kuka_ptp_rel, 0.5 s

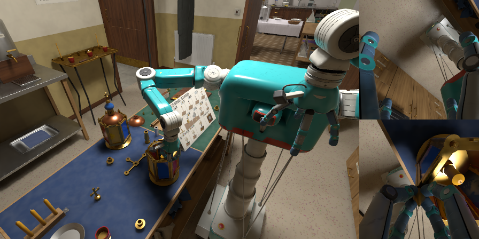R joints 57 78 -65 126 -99 80 41, 360 -328 994, 2 -3 -100, -94 -34 -1, 9, tips 0 -11 122, 12 0 122, 0 11 122, -10 0 122. L joints 114 35 -59 75 -67 115 -17, 414 67 1359, 0 0 -100, 0 -100 0, 126, tips 0 73 123, 73 0 123, 0 -73 123, -73 0 123. Torso joints 543. Base. Camera 839 -11 1645, -70 -39 -60, -49 87 -1

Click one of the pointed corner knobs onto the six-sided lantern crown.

R: PTP_REL {A1 -1.01, A2 -0.81, A3 -0.68, A4 -0.57, A5 -1.81, A6 -0.82, A7 0.20}
R: GRIP(0.0)
R: SET_index({index_x 0.0, index_y 2.0, index_z 0.8})
R: SET_middle({middle_x 0.0, middle_y -0.9, middle_z -1.1})
R: SET_ring({ring_x 0.5, ring_y 2.0, ring_z -1.4})
L: PTP_REL {A1 0.04, A2 -0.27, A3 -0.13, A4 -0.56, A5 -0.17, A6 0.05, A7 -0.35}
